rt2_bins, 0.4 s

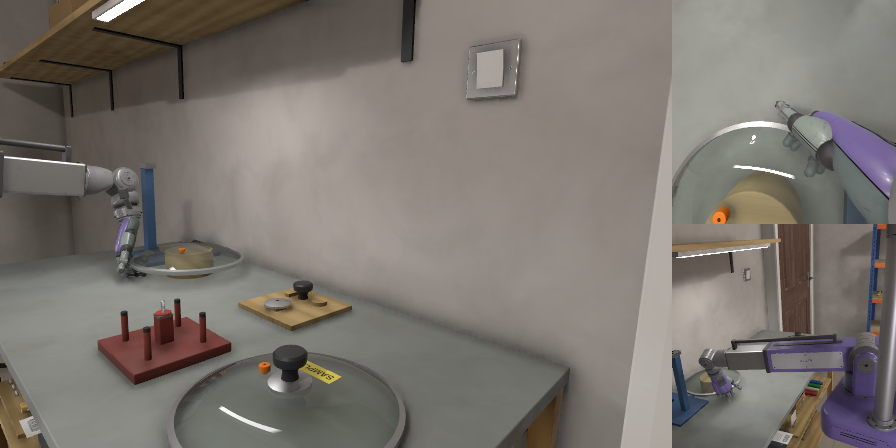R 687 46 31, 59 -53 -61, -67 10 -73, 0, tips 65 96 79, 22 71 106, 5 78 113, -11 40 85, -29 53 88. Base. Camera 381 -1052 309, 63 76 -15, 78 -63 2

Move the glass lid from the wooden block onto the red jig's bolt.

0 127 128 125 133 135 126 255 125 129 128 128 121 124 128 119 124 128 129 129 128 126 126 128 128 128
